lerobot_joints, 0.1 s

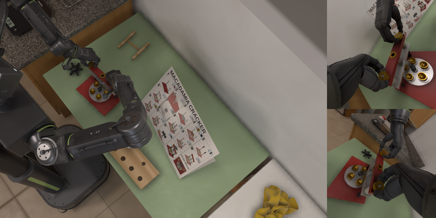R joints 120 34 -139 118 113 -17 -18, 431 -62 164, 1 -1 -100, 22 97 -1, 21, tips 13 20 104, 20 53 105, 5 54 104, -8 34 52, -17 33 47. L joints 115 40 -130 134 45 -47 82, 417 79 165, -1 1 -100, -84 54 1, 21, tips 13 -23 104, 20 -56 105, 5 -57 105, -8 -34 51, -17 -34 46. Torso joints 742. Base. Camera 155 -612 1550, 25 21 -94, 74 -67 4
{"right_j1.pos": 119.9, "right_j2.pos": 34.4, "right_j3.pos": -138.6, "right_j4.pos": 118.3, "right_j5.pos": 112.9, "right_j6.pos": -17.0, "right_j7.pos": -18.4, "right_grip.pos": 26, "right_thumb_x.pos": 13.1, "right_thumb_y.pos": 19.9, "right_thumb_z.pos": 104.4, "right_index_x.pos": 20.3, "right_index_y.pos": 53.4, "right_index_z.pos": 104.8, "right_middle_x.pos": 5.5, "right_middle_y.pos": 54.1, "right_middle_z.pos": 104.4, "right_ring_x.pos": -8.1, "right_ring_y.pos": 33.7, "right_ring_z.pos": 51.5, "right_little_x.pos": -17.3, "right_little_y.pos": 32.8, "right_little_z.pos": 46.6, "left_j1.pos": 114.6, "left_j2.pos": 40.1, "left_j3.pos": -130.1, "left_j4.pos": 134.4, "left_j5.pos": 45.1, "left_j6.pos": -47.0, "left_j7.pos": 81.8, "left_grip.pos": 26, "left_thumb_x.pos": 12.6, "left_thumb_y.pos": -22.8, "left_thumb_z.pos": 104.0, "left_index_x.pos": 19.9, "left_index_y.pos": -55.8, "left_index_z.pos": 105.4, "left_middle_x.pos": 4.6, "left_middle_y.pos": -57.0, "left_middle_z.pos": 104.7, "left_ring_x.pos": -8.4, "left_ring_y.pos": -34.2, "left_ring_z.pos": 51.3, "left_little_x.pos": -17.5, "left_little_y.pos": -33.9, "left_little_z.pos": 46.4, "t1.pos": 741.6, "forward.pos": 0.0, "left.pos": 0.0, "turn_left.pos": 0.0}

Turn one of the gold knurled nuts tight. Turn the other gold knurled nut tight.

{"right_j1.pos": 125.0, "right_j2.pos": 31.5, "right_j3.pos": -144.3, "right_j4.pos": 123.0, "right_j5.pos": 77.3, "right_j6.pos": -11.8, "right_j7.pos": 30.0, "right_grip.pos": 8, "right_thumb_x.pos": 15.1, "right_thumb_y.pos": 43.7, "right_thumb_z.pos": 97.3, "right_index_x.pos": 18.2, "right_index_y.pos": 43.0, "right_index_z.pos": 101.4, "right_middle_x.pos": 5.0, "right_middle_y.pos": 43.9, "right_middle_z.pos": 100.5, "right_ring_x.pos": -8.1, "right_ring_y.pos": 33.8, "right_ring_z.pos": 49.8, "right_little_x.pos": -17.3, "right_little_y.pos": 32.8, "right_little_z.pos": 45.2, "left_j1.pos": 115.3, "left_j2.pos": 43.6, "left_j3.pos": -131.1, "left_j4.pos": 132.0, "left_j5.pos": 51.2, "left_j6.pos": -36.0, "left_j7.pos": 62.3, "left_grip.pos": 8, "left_thumb_x.pos": 13.6, "left_thumb_y.pos": -42.8, "left_thumb_z.pos": 97.1, "left_index_x.pos": 18.4, "left_index_y.pos": -44.9, "left_index_z.pos": 102.2, "left_middle_x.pos": 4.5, "left_middle_y.pos": -46.0, "left_middle_z.pos": 100.7, "left_ring_x.pos": -8.1, "left_ring_y.pos": -34.2, "left_ring_z.pos": 49.6, "left_little_x.pos": -17.4, "left_little_y.pos": -33.8, "left_little_z.pos": 44.6, "t1.pos": 740.1, "forward.pos": 0.0, "left.pos": -0.1, "turn_left.pos": 0.0}
